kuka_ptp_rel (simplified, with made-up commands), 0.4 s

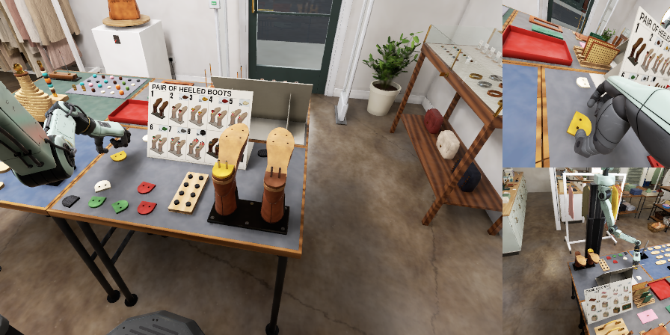R joints -42 21 66 -36 -70 86, 600 332 47, 10 14 -98, 84 -54 0, 36, tips 20 18 137, 20 95 139, 8 52 89, -13 48 79. Torso joints 759. Base. Camera -103 -450 714, 73 21 -65, 29 -96 1

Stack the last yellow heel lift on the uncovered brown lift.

PTP_REL {A1 -0.05, A2 0.34, A3 -0.96, A4 -0.14, A5 0.46, A6 0.42}
GRIP(36.8)
